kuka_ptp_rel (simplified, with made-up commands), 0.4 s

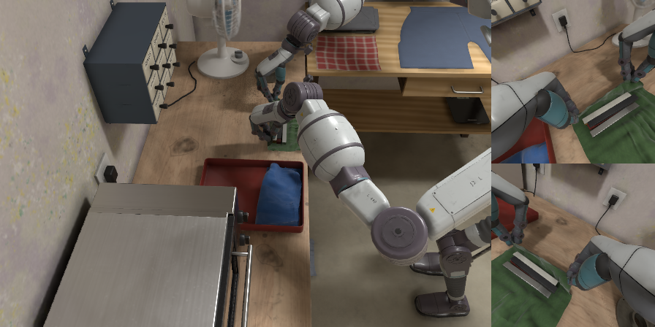R joints 99 59 -84 106 62 -50 49, 755 -221 884, -7 20 -98, 98 17 -3, 0, tips 22 51 154, 31 65 155, 6 61 155. L joints 86 31 -65 104 42 -74 60, 755 -31 884, -7 -19 -98, -99 16 4, 0, tips 20 -48 154, 27 -63 155, 6 -60 154. Torso joints 436. Base. Camera 700 984 1855, 9 -67 -74, -100 -9 -4

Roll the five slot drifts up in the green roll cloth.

R: PTP_REL {A1 -3.91, A2 3.10, A3 0.97, A4 4.99, A5 -12.03, A6 5.19, A7 8.51}
L: PTP_REL {A1 -3.56, A2 2.06, A3 -0.22, A4 5.44, A5 -9.88, A6 3.08, A7 5.03}
SET_torso({t1 1.1})
